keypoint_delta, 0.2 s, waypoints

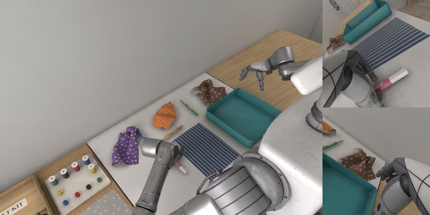R 435 809 984, 0 100 0, -62 0 79, 104, tips 9 -10 133, 25 112 135, 7 113 135, -11 113 131. L 18 972 621, 1 100 0, -72 0 -70, 13, tips 16 -30 122, 18 -72 124, 7 -47 80, -11 -44 71. Base. Camera 1783, -4 70 71, 100 5 0

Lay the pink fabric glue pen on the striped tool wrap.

R500500500500500501500499501 L500506500503500503497500497t500499500i500500500m500499500r500500500 B501499500
